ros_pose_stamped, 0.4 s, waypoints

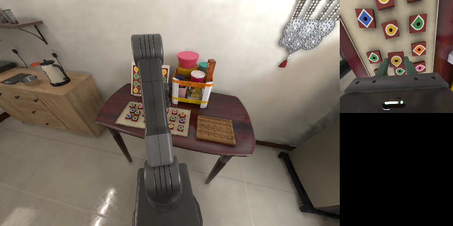R 570 -40 65, 0 0 -100, 91 -42 0, 44. Base. Camera -88 -9 734, 70 -8 -71, -11 -99 0
pose: {position: {x: 0.5704, y: -0.0403, z: 0.0652}, orientation: {x: -0.844, y: -0.537, z: -0.003, w: 0.001}}
gripper: {position: 0.0436}
base: {forward: 0.0000, left: 0.0000, turn_left: 0.000}

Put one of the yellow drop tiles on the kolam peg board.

pose: {position: {x: 0.5528, y: -0.1266, z: 0.0872}, orientation: {x: -0.939, y: -0.344, z: -0.002, w: 0.001}}
gripper: {position: 0.0336}
base: {forward: -0.0002, left: -0.0001, turn_left: 0.000}
